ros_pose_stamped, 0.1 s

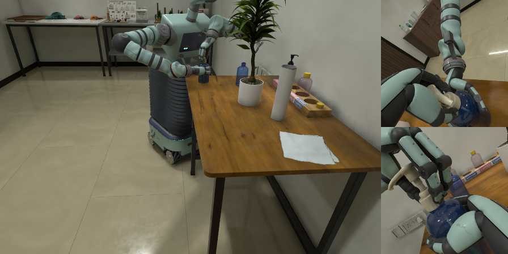R 423 -103 799, -48 85 -21, 87 49 0, 32, tips 18 16 102, 27 61 103, 5 61 106. L 433 -121 858, 0 1 -100, -38 93 1, 22, tips 13 -22 104, 21 -57 105, 6 -56 104. Base. Camera 1445 -951 1180, -70 52 -49, 58 81 2
right_pose: {position: {x: 0.4228, y: -0.1032, z: 0.7988}, orientation: {x: -0.394, y: -0.669, z: -0.317, w: 0.544}}
right_gripper: {position: 0.0323}
right_thumb: {thumb_x: 0.0179, thumb_y: 0.0164, thumb_z: 0.1023}
right_index: {index_x: 0.0274, index_y: 0.0615, index_z: 0.1027}
right_middle: {middle_x: 0.0045, middle_y: 0.0611, middle_z: 0.1059}
left_pose: {position: {x: 0.4332, y: -0.1215, z: 0.8578}, orientation: {x: -0.192, y: 0.981, z: 0.003, w: 0.001}}
left_gripper: {position: 0.0218}
left_thumb: {thumb_x: 0.0128, thumb_y: -0.0221, thumb_z: 0.1039}
left_index: {index_x: 0.0206, index_y: -0.0566, index_z: 0.1049}
left_middle: {middle_x: 0.0056, middle_y: -0.0562, middle_z: 0.1041}
base: {forward: 0.0000, left: 0.0000, turn_left: 0.000}

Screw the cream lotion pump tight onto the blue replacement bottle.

right_pose: {position: {x: 0.4239, y: -0.1040, z: 0.7956}, orientation: {x: -0.392, y: -0.671, z: -0.319, w: 0.542}}
right_gripper: {position: 0.0177}
right_thumb: {thumb_x: 0.0212, thumb_y: 0.0635, thumb_z: 0.0793}
right_index: {index_x: 0.0165, index_y: 0.0325, index_z: 0.0937}
right_middle: {middle_x: 0.0039, middle_y: 0.0412, middle_z: 0.0970}
left_pose: {position: {x: 0.4345, y: -0.1212, z: 0.8572}, orientation: {x: 0.034, y: 0.999, z: 0.003, w: 0.001}}
left_gripper: {position: 0.0072}
left_thumb: {thumb_x: 0.0137, thumb_y: -0.0347, thumb_z: 0.1001}
left_index: {index_x: 0.0195, index_y: -0.0490, index_z: 0.1030}
left_middle: {middle_x: 0.0055, middle_y: -0.0513, middle_z: 0.1023}
